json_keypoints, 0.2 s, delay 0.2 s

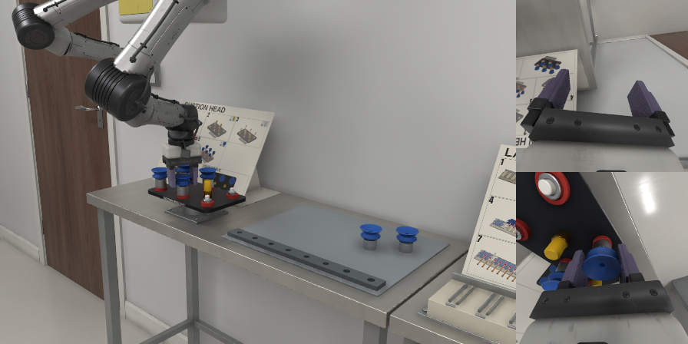R 20 0 101, 0 0 -100, -99 11 0, 49. L 24 475 231, 0 0 -100, 0 100 0, 94. Base. Camera -477 -1253 489, 49 83 -26, 86 -50 1
{"right": {"points": [20.1, -0.1, 221.3, 54.6, -4.0, 101.4, -14.0, 3.3, 101.3]}, "left": {"points": [24.3, 474.6, 351.4, 24.2, 531.7, 231.4, 24.3, 417.7, 231.4]}, "base": [0.0, 0.0, 0.000]}

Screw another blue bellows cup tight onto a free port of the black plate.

{"right": {"points": [19.3, 0.5, 221.3, 43.9, -16.5, 101.4, -5.1, 16.9, 101.3]}, "left": {"points": [24.5, 474.6, 351.3, 24.4, 531.6, 231.3, 24.4, 417.6, 231.3]}, "base": [0.0, 0.1, 0.000]}
